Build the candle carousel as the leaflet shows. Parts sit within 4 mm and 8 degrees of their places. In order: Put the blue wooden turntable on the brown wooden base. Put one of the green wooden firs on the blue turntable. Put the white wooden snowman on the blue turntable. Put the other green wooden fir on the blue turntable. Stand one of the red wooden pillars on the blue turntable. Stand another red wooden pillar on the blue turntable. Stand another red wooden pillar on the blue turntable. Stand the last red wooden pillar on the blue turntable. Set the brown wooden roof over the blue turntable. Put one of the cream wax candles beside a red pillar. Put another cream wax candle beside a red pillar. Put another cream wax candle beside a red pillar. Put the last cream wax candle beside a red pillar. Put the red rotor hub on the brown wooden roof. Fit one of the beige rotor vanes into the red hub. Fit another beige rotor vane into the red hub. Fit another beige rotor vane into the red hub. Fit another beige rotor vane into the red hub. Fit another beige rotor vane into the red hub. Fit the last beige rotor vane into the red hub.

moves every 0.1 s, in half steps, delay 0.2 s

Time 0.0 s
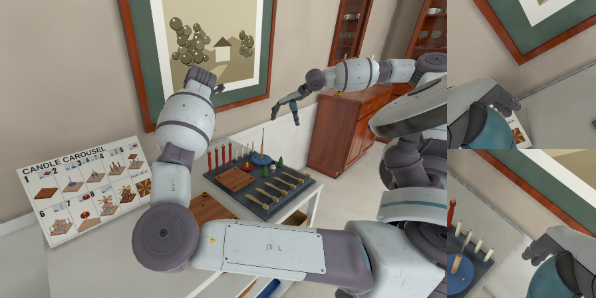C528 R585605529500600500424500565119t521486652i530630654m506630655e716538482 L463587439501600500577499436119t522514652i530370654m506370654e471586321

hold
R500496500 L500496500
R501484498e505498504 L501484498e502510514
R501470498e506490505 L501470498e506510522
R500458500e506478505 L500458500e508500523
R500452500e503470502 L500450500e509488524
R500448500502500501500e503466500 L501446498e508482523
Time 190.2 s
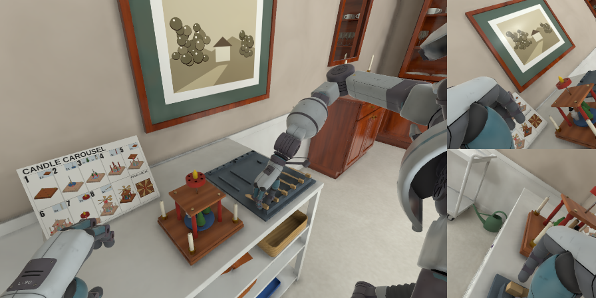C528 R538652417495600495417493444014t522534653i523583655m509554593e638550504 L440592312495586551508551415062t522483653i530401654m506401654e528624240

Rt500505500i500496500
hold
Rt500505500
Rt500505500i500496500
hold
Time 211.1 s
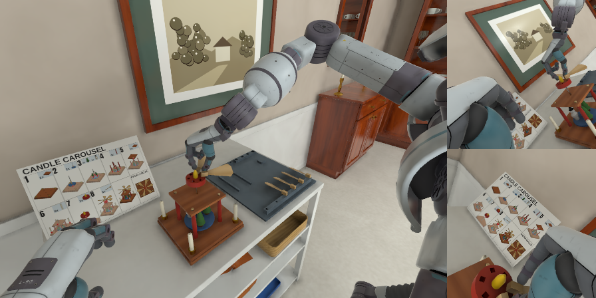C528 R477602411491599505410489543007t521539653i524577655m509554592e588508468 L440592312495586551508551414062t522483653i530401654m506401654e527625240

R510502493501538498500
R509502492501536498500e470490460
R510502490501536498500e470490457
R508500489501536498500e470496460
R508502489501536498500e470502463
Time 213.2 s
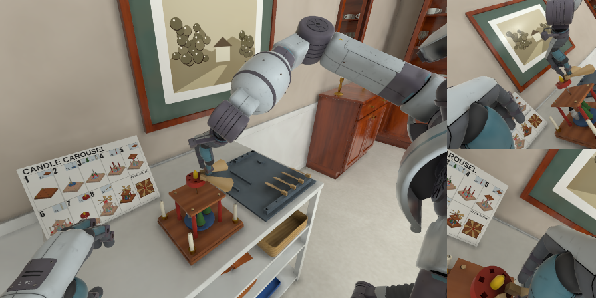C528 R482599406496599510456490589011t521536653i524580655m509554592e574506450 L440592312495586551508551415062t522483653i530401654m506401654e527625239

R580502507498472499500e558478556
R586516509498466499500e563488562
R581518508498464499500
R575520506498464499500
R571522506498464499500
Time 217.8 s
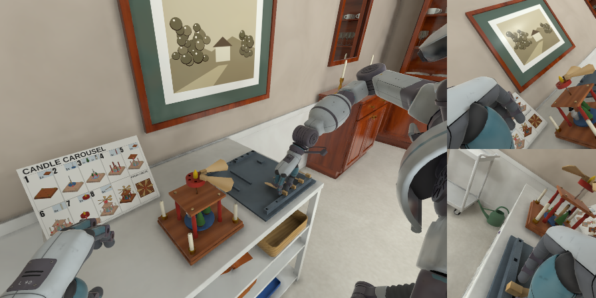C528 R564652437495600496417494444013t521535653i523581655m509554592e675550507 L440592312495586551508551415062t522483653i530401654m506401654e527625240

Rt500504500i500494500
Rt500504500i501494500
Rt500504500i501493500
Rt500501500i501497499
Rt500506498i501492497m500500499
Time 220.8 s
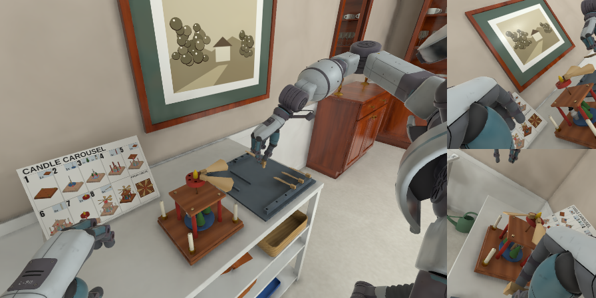C528 R533605428492600498407492464000t521544653i524570655m509555580e652524503 L440592312495586551508551414062t522483653i530401654m506401654e527625239

R402462471502520504500e404474468
R402462471502518504500e408474463
R403464470502518504500e408478459
R403468470503518502500e409480454
R400466470504516505500e411478448
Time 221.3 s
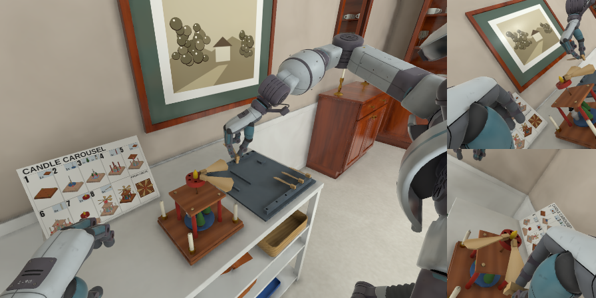C528 R507594421490600501402491481000t521544653i524570655m509555580e626517496 L440592312495586551508551414062t522483653i530401654m506401654e527624240

R402480471502514504500e416486449
R403494472503514502500
R417512478503510502500
R442536484
R469546494500502503500
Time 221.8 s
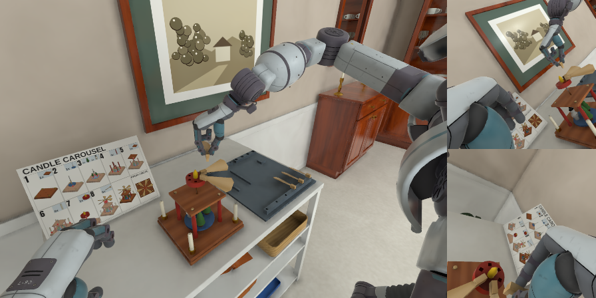C528 R481587413489599504401490495000t521544653i524570655m509555580e603513482 L440592312495586551508551414062t522483653i530401654m506401654e527625239

R489542502e484520495
R499526502e494508498
Re499506502
hold
hold
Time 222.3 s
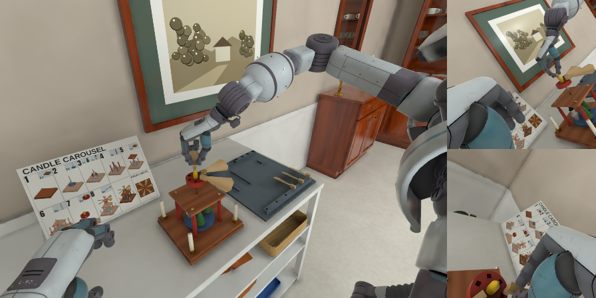C528 R473596411489599505401489497000t521544653i524570655m509555580e594518478 L440592312495586551508551414062t522483653i530401654m506401654e527625239

R500504503
hold
hold
R500500503
Rt503514496i502486496m500501499
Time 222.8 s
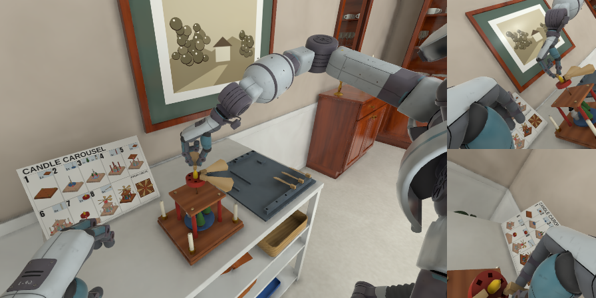C528 R473596411488599505401488497000t521544653i524570655m509555580e594519479 L440592312495586551508551415062t522483653i530401654m506401654e527625240

hold
hold
hold
hold
R498502499500498497500
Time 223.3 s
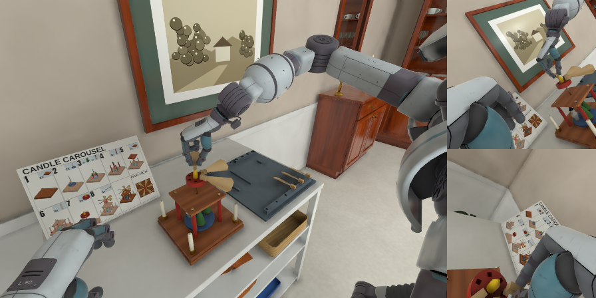C528 R473596411488599505401488497000t522544653i524571656m509556579e594519479 L440592312495586551508551415062t522483653i530401654m506401654e527625240

R496506499500498493500
R496510499
R498510499
R502510501
R502508501
R500510500
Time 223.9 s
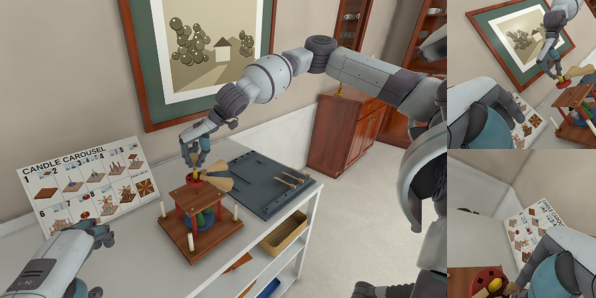C528 R472598411492600505400492496000t522544653i524571656m509556579e593519478 L440592312495586551508551415062t522483653i530401654m506401654e527625240

R500512500
R500512500
R500510500
hold
R500502500
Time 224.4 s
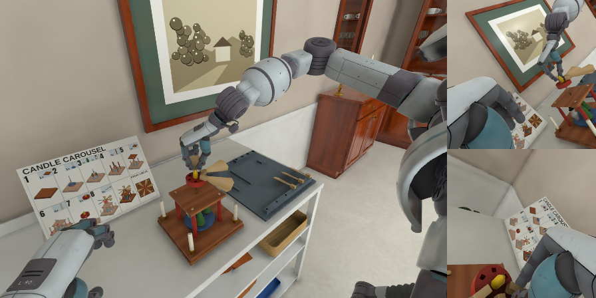C528 R473601411491600505400492496000t522544653i524571656m509556579e593521478 L440592312495586551508551415062t522483653i530401654m506401654e527625240

hold
hold
hold
hold
R500500497
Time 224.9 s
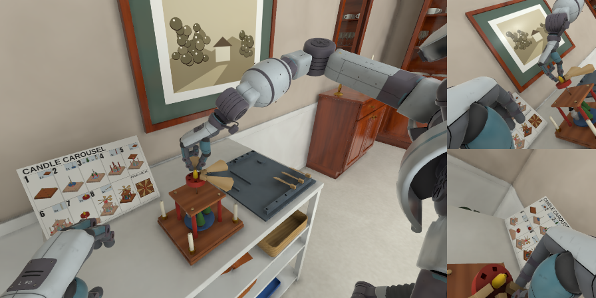C528 R473601411491600505400492496000t522544653i524571656m509556579e592522478 L440592312495586551508551415062t522483653i530401654m506401654e527625240

hold
hold
R500502500
hold
Rt502510497i502489496
Rt501503499i501496499
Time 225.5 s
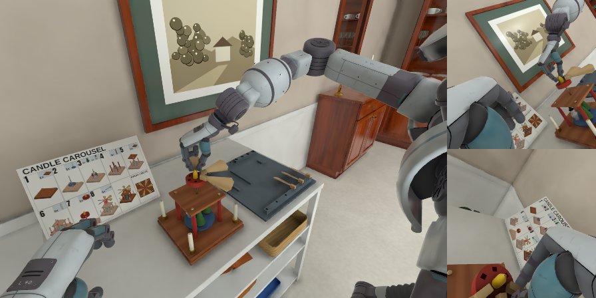C528 R472601411491600505400491496000t522544653i524571656m509556579e592522478 L440592312495586551508551415062t522483653i530401654m506401654e527625240

Rt500499500i500501500
hold
hold
Rt500499500i500501500
Rt500497500i499503500
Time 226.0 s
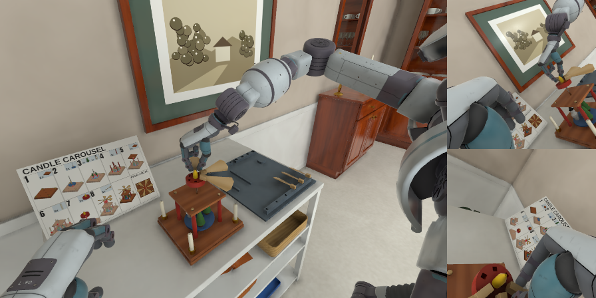C528 R472601411491600505400492496002t522542653i524572656m509556579e592522478 L440592312495586551508551415062t522483653i530401654m506401654e527625240

Rt500493500i499509499m500498503
Rt500492500i499509499m500499504
Rt500495500i499506499m500499509
Rt500499500m500501506
Ri500499500m500500504
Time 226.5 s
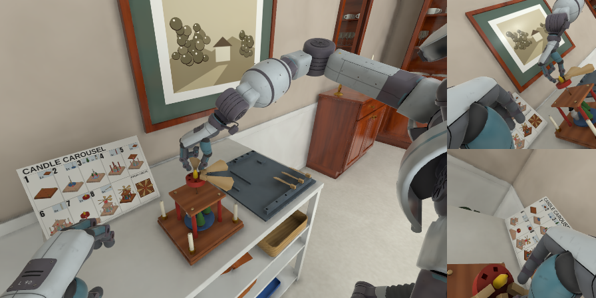C528 R472602411491600505400492496012t521535653i523580655m509555582e592522478 L440592312495586551508551415062t522483653i530401654m506401654e527625240

R500498500m500500503
R500486500m500500503e501486496
R504474501t500499500i500502500e508478499
R519462502500498500500m500500503e519472504
R539458504500496500500
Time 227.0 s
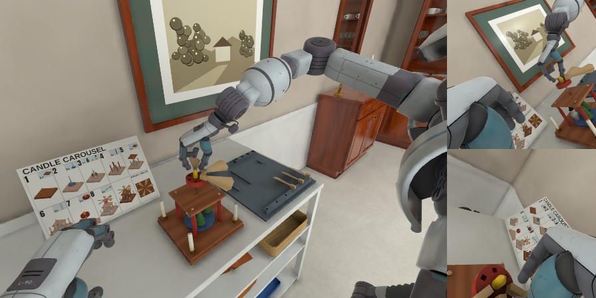C528 R472600411491600505400492496012t521535653i523580655m509555589e592521478 L440592312495586551508551415062t522483653i530401654m506401654e527625240

R566468509500494500500t500499500m500500502
R589490512498492499500m500500502
R602512514498488499500e578498549
R605524514498486499500
R603534512497486498500
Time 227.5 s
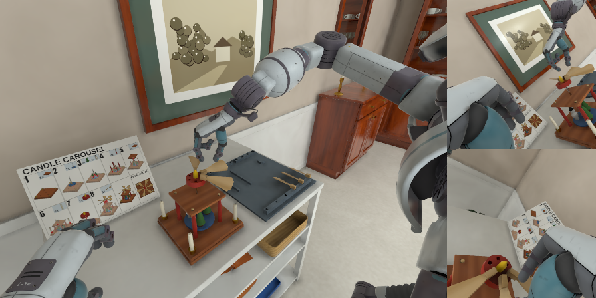C528 R488593412491599504401491491014t521534653i523583655m509555593e604516484 L440592312495586551508551415062t522483653i530401654m506401654e527625240

R603538512498486496500e579522544
R602542514498484496500e580522540
R601540518497482498500e587522538
R600542523497482498500e589528534
R601544526497482498500e594526531
